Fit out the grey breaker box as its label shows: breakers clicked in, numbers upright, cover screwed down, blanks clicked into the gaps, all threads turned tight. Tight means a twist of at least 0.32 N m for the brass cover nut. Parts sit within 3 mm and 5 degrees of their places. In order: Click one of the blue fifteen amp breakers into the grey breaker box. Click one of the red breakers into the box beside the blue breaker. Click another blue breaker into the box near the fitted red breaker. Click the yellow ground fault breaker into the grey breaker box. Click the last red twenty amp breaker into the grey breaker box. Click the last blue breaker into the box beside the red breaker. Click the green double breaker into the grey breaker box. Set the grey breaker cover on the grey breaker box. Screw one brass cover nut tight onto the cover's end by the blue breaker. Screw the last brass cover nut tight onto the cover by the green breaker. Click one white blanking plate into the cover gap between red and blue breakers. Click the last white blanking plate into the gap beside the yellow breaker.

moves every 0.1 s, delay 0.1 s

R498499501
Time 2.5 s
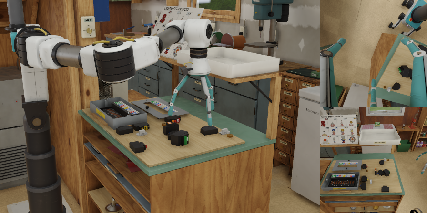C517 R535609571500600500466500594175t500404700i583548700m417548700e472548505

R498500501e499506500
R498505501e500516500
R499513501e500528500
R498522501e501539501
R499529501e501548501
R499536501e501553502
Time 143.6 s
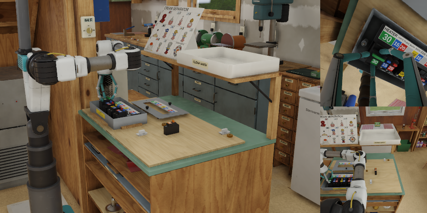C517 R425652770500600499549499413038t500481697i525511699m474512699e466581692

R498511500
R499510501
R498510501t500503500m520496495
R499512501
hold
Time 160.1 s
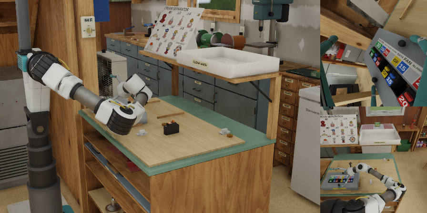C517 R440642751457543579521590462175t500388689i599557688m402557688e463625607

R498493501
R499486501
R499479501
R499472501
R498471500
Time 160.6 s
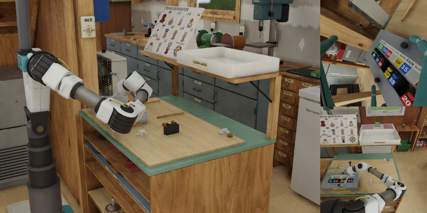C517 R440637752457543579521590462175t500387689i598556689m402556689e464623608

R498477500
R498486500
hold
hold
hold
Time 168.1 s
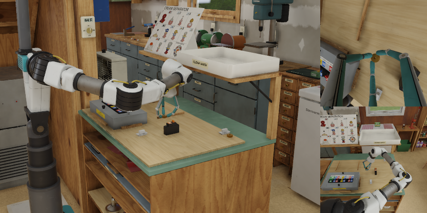C517 R506651711487591540529542414019t500489696i517505698m482506698e472598606

R454466507492455494500
R444482508492444495500
R438492508493438497500
R436496509495435500500
R435498509497434503500e511492539
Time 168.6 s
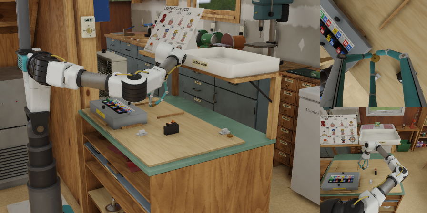C517 R489641712476595522572532439019t500489696i517505698m482506698e476594616

R437499508498436507500e510484538
R442499507500442509500e509475535
R452502505501452510500e506479527
R465509504501465508500e504488521
R477512502501478506500
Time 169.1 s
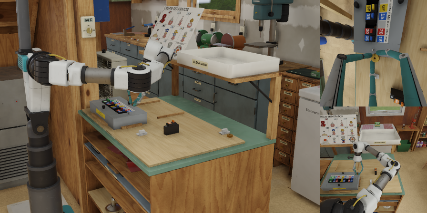C517 R464641713462592492591539514019t500489696i517505698m482506698e480587632

hold
hold
hold
hold
hold
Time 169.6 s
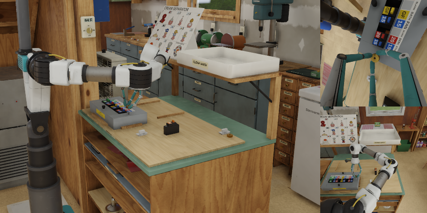C517 R460644712460591487587542526019t500489696i517505698m482506698e480587634

R499505501
R499509501500500500500
R499512501
R499512501
R499510501
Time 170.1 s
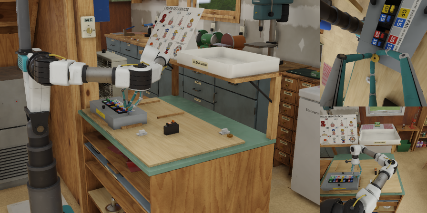C517 R460647713460591487587542526019t500489696i517505698m482506698e480589634

R499508501
R499506500
R498505500
R498505500
R499504501
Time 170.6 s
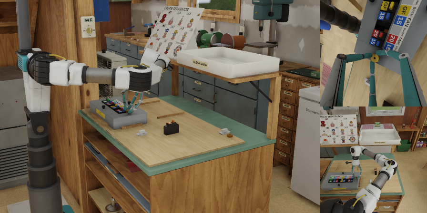C517 R460650712460591487587542526019t500489696i517505698m482505698e480591634

R499503501
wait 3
Ri493499498m507499498
R499499501i501500500m501500500
Rt500499500i501501500m499501500
R498498500t500498500i501501500m499501500
Rt500497500i501502500m499502500
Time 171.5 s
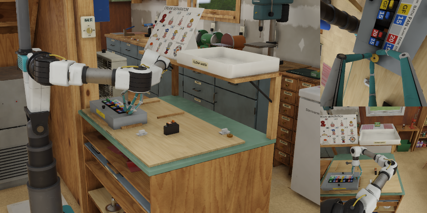C517 R460651713460591487587542526022t500488696i518505699m480506699e480591634

Rt500497500i502502500m498502500
Rt500490501i506506500m495506500
Rt500489503i505506501m496506501
R499499501t500491503i503506501
Rt500495502m500502501
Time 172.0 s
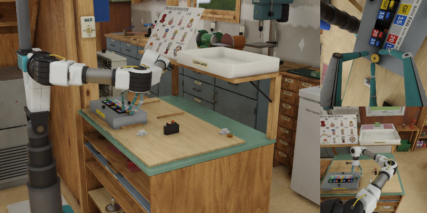C517 R460651712460591487587542526039t500476699i524511699m475512699e479591633

R499497501500499500500t500499500i499501500m501501500
R498488500502496499500m502500500
R498479500505490497500
R497479500512476493500
R496486499517462489500
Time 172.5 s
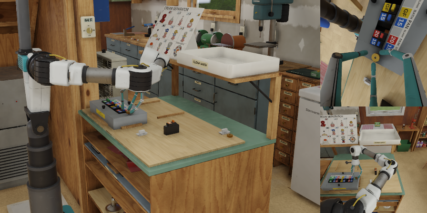C517 R460647713463592488585539536040t500474699i523513699m477513700e480589633

R495493499521447484500
R495497499522438481500e498490483
R495498500519437480500
R495501500514442481500t500501500i499499500m501500500
R496508500509456485500t500503500i495497499m506497499
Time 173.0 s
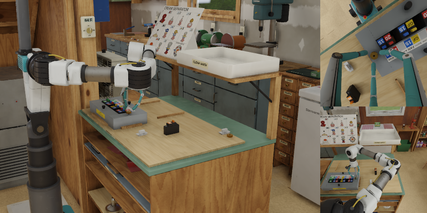C517 R461646713491600497540507591040t500474699i523513699m477513700e479585628

R497515500505470490500t500501500i498499500m502499500
R498516500t500502500i497499500m503498500
R498513500t500506499i493496498m507496498
Rt500504500i497498500m504498500
Rt500503501i497498501m503498501
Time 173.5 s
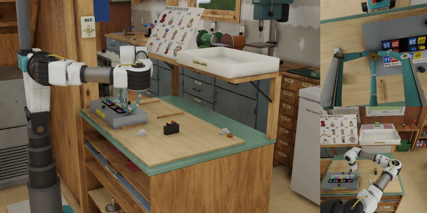C517 R461651713500600500515500599026t500480699i516509698m484509698e479587626

Rt500499500i500500501m500500501
Rt500504499i495497498m506497498
Rt500506498i492496497m509495496
Rt500505499i494497498m507496497
Rt500505498i493496497m508496497
hold
R499499501500504500500
R499499501500525500500i494496498
R499498500500549500500
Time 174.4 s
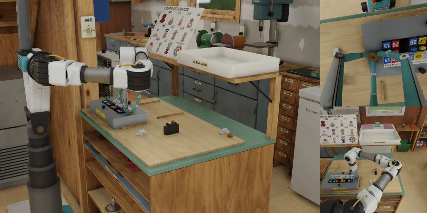C517 R461651713500600500516500599023t500481698i515509698m485509699e479587626

R499498500500569500500
R498498500500579500500i492498498m506495498e499499498
R498498500499583500500
R498498501499584500500
R498499501500584500500
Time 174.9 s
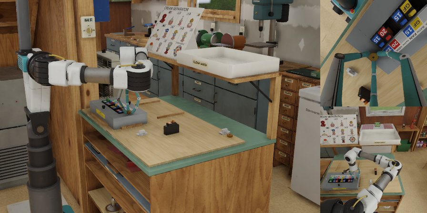C517 R461651713500600500582500557023t500481698i516508699m485509699e479587626

R498499501500585500500
R498499500500585499500
R498499501500585500500t500504499m507494497e499500498
R498499501500585500500
R498498501500585500500
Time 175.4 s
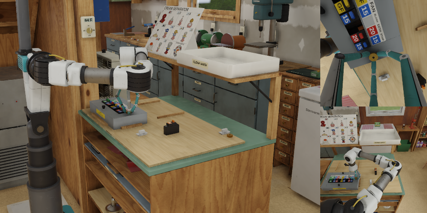C517 R461651713500600500582500443023t500482698i515509698m485509699e479588627

R498499501500585500500t500505499i491496497m509493497
R499499501500585500500t500506498i490495496m510492496
R499499501500585500500t500507498i488495496m511491496
R499498501500585500500e499500498
R499498501500585500500
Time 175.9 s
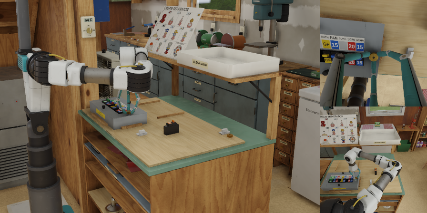C517 R461652713500600500496500400023t500482698i515509698m485509699e479589627

R499498501500585500500
R498499501500585500500
R499499501499585500500
R499499501499585500500e500501498
R499498501499585500500
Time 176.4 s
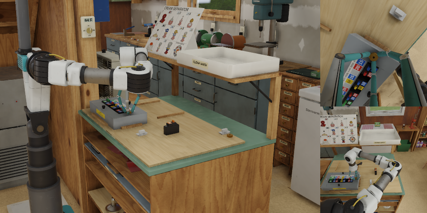C517 R461652713500600500409500459023t500482698i515509698m485509699e479589627

R499498501500585500500
R499498501500585500500
R499499501500585500500
R499499501500581500500t500505499i491496497m508494497
R499499501500560500500t500502499i497499499m503498499e499500498
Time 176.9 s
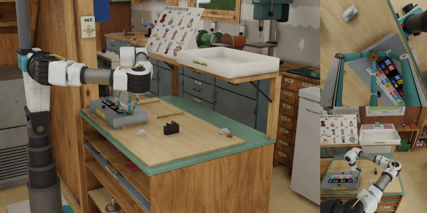C517 R461652713500600500431500572023t500482698i515509698m485509699e479590627

R499498500500536500500t500499500i500501500m499500500
Ri501501500m499501500
Rt500499500i501502500m498501500
R498499500t500498500
hold
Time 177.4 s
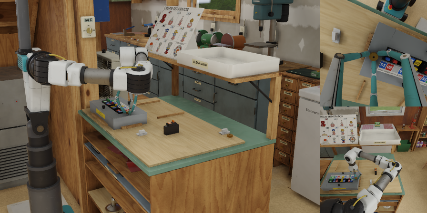C517 R461651713500600500466499594027t500480698i518510699m484510699e479590626

Ri502501500m497501500
hold
R499499501500496500500t500499501i502501501
R499497501500475500500t500498501m498501501
R499495501500451499500
R498494501500431499500m499500500
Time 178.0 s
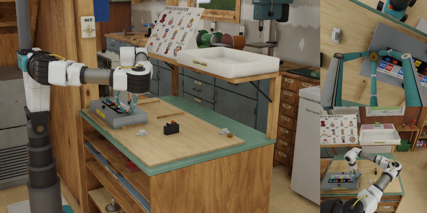C517 R461651713499600500461499592033t500477699i520512699m480512699e479590626

R498494500500421499500
R498495500500417500500i501500500
R499496500500415500500e500496497
R499498501500415500500e500496498
R499499501500415499500
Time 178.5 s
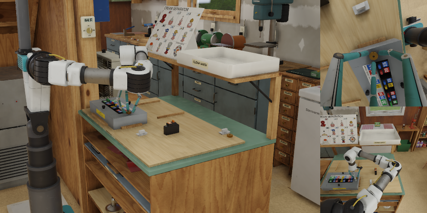C517 R461650713500600500400500508035t500477699i521512700m479512699e479588627

R498499501500415499500
R498499500500414499500
R498499500500414500500
R499499500500414500500
R499499500500415500500
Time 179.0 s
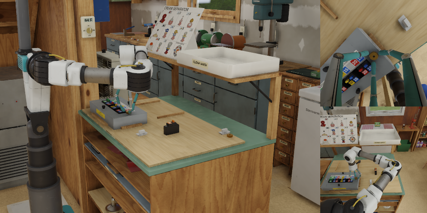C517 R461650713500600500440500420035t500477699i521512700m479512699e479588627

R499499500500415500500e499497498
R498499501500415500500
R498499501500415500500
R498499501500414500500
R499499500500414500500
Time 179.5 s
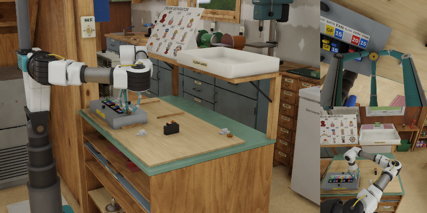C517 R461650713500600500545500411035t500477699i521512700m479512699e479588627

R499499500500414500500
R499499500500415500500
R499500501500415500500e500498496
R498502501500415500500
R498503501500415500500
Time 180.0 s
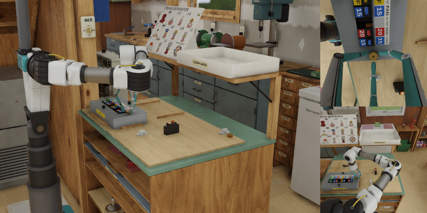C517 R461650713500600500599500513035t500477699i521512700m479512699e479587627

R498504500500415500500t500502500i497498500m502499500
R499503500500415500500t500508500i492496500m507496500
R499502500500418500500t500501500i498499500m501499500
R499500501500439500500t500505499i493496498m507496498
R499499501500463500500t500509497i489493496m511494496
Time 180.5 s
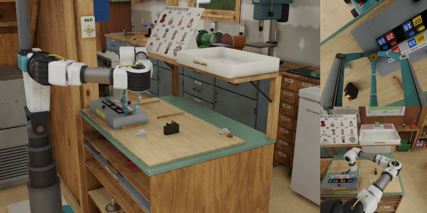C517 R461651713500600500542500591026t500481700i516510700m483509699e479588627

Rt500511497i487491495m513493496
hold
hold
Rm512495496
R498499500500504500500
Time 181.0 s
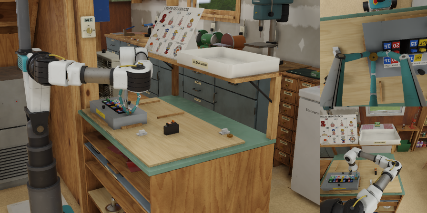C517 R461652713500600500511500599023t500482699i515510699m485508699e479588627

R498499500500525500500e499498498
R498499500500549500500
R498499500500570500500
R498499501500580500500
R498499501500584500500
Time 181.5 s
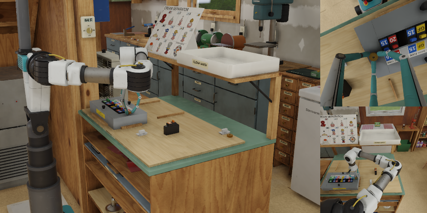C517 R461652713500600500556500583023t500482699i515509699m485509699e479588626

R498499501500585500500e500500497
R498499501500585500500m511492496
R498499501500585500500
R498499501500585500500
R498499501500585500500
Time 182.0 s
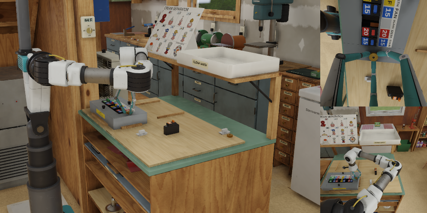C517 R461652713500600500600500498023t500482699i515509699m485509699e479588627

R498499501500586500500
R498499501500586500500
R498499501500586500500e499500498
R498499501500585500500
R498499501500585500500i487493495
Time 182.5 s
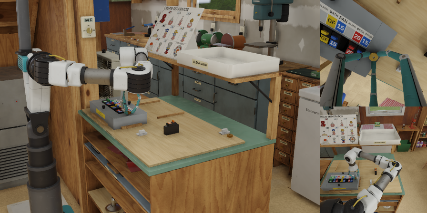C517 R461652713500600500541500409023t500482699i515509699m485509699e479589627

R499499501500585500500
R499499501499586500500
R499499501499586500500
R499499501499586500500
R499499501500586500500e499500497
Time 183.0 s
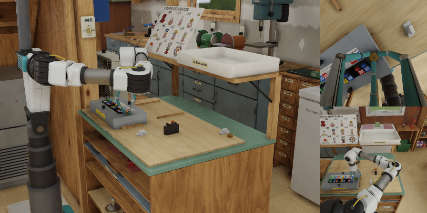C517 R461652713500600500428500431023t500482699i515510699m485509699e479590627

R498499501500585500500
R498499501500585500500
R498499501500585500500
R499499501500586500500
R499499501500586500500
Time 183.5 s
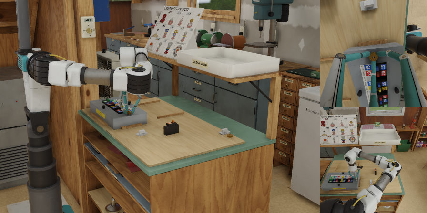C517 R461652713500600500403500524023t500482699i515509699m485508699e479590627

R498499500500582500500t500507498i490495497m508494497
R498499500499561500500t500502499i497498499m503498499
Rt500499500i501500500m500501500e500498497
R498499501500516500500t500499500i501501500m499501500
Rt500499500i502501500m499501500
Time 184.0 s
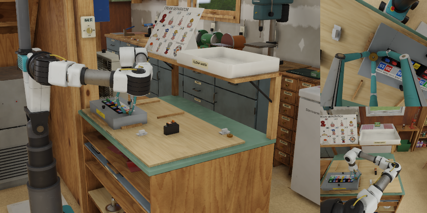C517 R461652713500600500462500593025t500481699i516509699m484509699e479592627

R499499500500502500500t500498500i502502500m498501500
Rt500498500m498501500
hold
Rt500499500i502501500m498501500
R498498501500496500500t500499500
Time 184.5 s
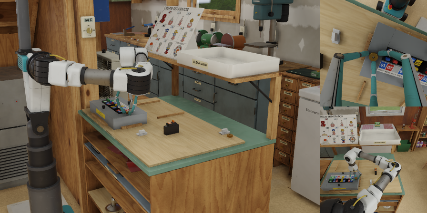C517 R461652713500600500467500594031t500477699i519511699m482511699e479591627

R498497501500475500500
R498495501500451500500m499500500
R499494500500430500500
R499494500500420500500
R499495500500416500500
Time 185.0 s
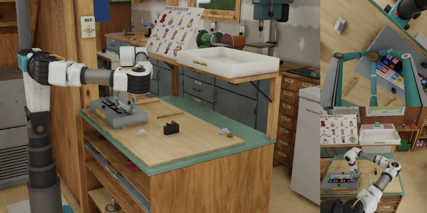C517 R461651713499600500427500568034t500477699i520512699m480512699e479590627

R499497500500415499500
R498498501500415499500e500496496
R498499501500415500500
R498499500500415500500
R499498500500415500500
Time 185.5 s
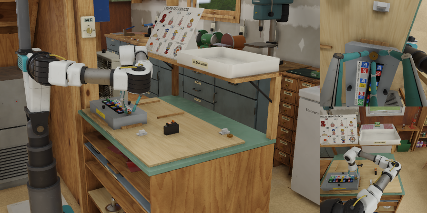C517 R461650713500600500407500464034t500477699i520512699m480512699e479589627

R499498500500414500500
R499498500500414500500
R498499501500414500500
R498499501500415500500e500497495
R498499501500415500500
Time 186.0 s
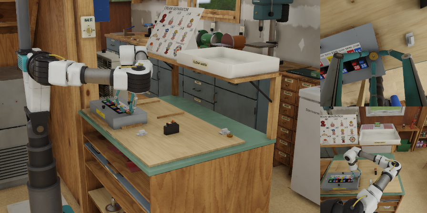C517 R461650713500600500492500400034t500477699i520512699m480512699e479589627

R499499500500415500500
R499499500500414500500
R499499500500414500500
R498499501500414500500
R498499501500415500500
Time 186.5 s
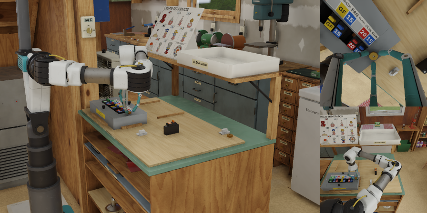C517 R461650713500600500586500449034t500477699i520512699m480512699e479588627

R498501501500415500500e499498497
R499502501500415500500
R499504500500414500500
R499504500500414500500t500502500i498499500m502499500
R499503500500414500500t500507500i493496500m506496500
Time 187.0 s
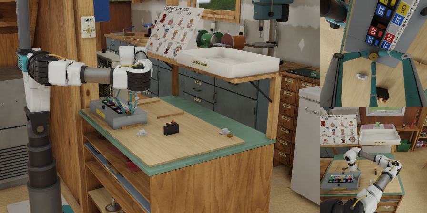C517 R461651713500600500589500546034t500477699i520512699m480512699e479588627

R498501500500419500500t500503500i499499500m501499500
R498500501500439500500t500504499i494496498m506497499
Rt500507497i490494496m510495496
Rt500508497m512494496
hold
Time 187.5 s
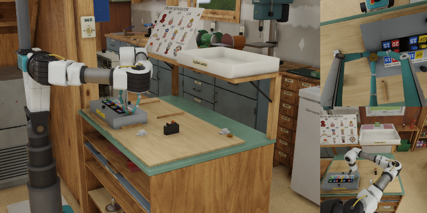C517 R461652713500600500516500599024t500481699i515509699m483509699e479589626

hold
hold
R499499501500524500500i491494497
R499499501500549500500e500498496
R498499500500571500500
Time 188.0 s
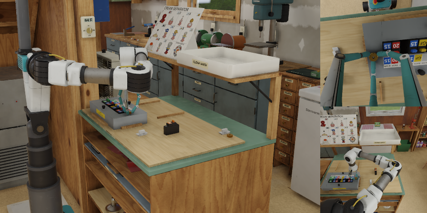C517 R461652713500600500514500599023t500482698i515509698m484508699e479589627

R498499500500581500500t500508498i489496497m510493497
R498499500499584500500t500506499i491498498m507494498
R498499501499585500500t500505499i492498498m506494498
R498499501500585500500
R498499501500585500500
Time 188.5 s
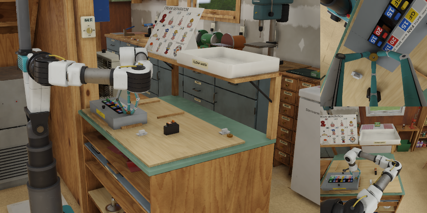C517 R461652713500600500591500542024t500482699i516509699m484509699e479589627

R498499500500586500500
R498499500500586500500e499500497
R498499501500586500500i491496497m508494497
R498499501500585500500t500506498i490495496m509493496
R498499500500585500500t500505499i491496497m507493497
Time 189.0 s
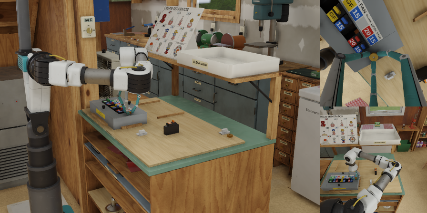C517 R461652713500600500569500428024t500482698i516509699m484509699e479590627

R498499500500585500500t500506499i489495497m508492497
R498499501500586500500t500507498i487495496m509491496
R498499501499586500500t500508497m510491496
R498499501499586500500e500501497
R498499501500585500500i487495496
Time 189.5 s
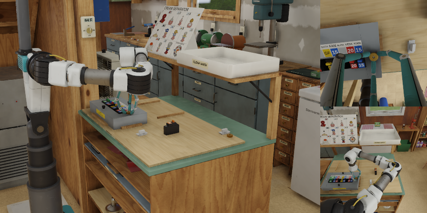C517 R461652713500600500476500403023t500482699i516509699m485509698e479591627

R498499501500585500500
R498499501500585500500
R499499501500586500500
R499499501500586500500
R498499501500586500500e499502497
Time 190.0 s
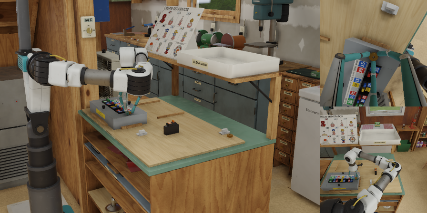C517 R461652713500600500402500479023t500482698i516509699m485508698e479591627

R498499501500586500500
R498499501499585500500t500507499i489497497m507493497
R499499501500581500500t500504499i494499498m504496498
R499499500500561500500t500502500i498500500m502499500
R499499500500537500500t500500499i501500500m500501500
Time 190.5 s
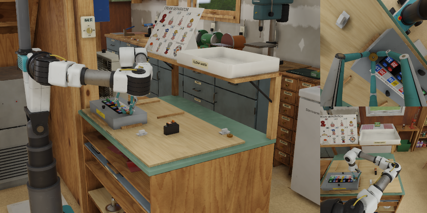C517 R461652713500600500438500579024t500481699i515509699m484508698e479592627

Rt500499500i501501500
Rt500498500i502501500m499500500
Rt500498500m499500500
hold
Rt500501500
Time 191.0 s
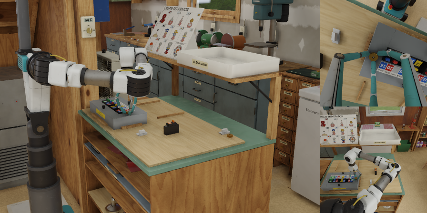C517 R461652713500600500466500594029t500479699i518510699m483510699e478593627

Rt500501500
R499498501500496500500t500499500i502501500m498501500
R499497501500475500500i502502500m498502500
R499495501500451500500t500498500m498502500
R498494501500431500500t500498501e500494498
R498494500500420500500e500493497
